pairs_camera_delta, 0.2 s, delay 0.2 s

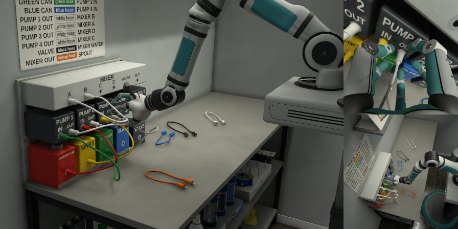R -203 0 1501, -82 26 51, 55 14 82, 49, tips 0 -33 147, 34 -12 147, 19 26 147, -19 26 147, -35 -11 147. Base. Camera 641, 3 -96 -29

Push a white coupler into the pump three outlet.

position x=+66 y=-35 z=-5 rotation rx=-8.1 ry=+12.8 rz=-7.2 grip=+7 thumb thumb_x=+0 thumb_y=-4 thumb_z=+0 index index_x=+0 index_y=+1 index_z=+0 middle middle_x=+2 middle_y=+3 middle_z=+0 ring ring_x=-3 ring_y=+3 ring_z=+0 little little_x=+0 little_y=-1 little_z=-1 | base forward=+0 left=+0 turn_left=+0.0
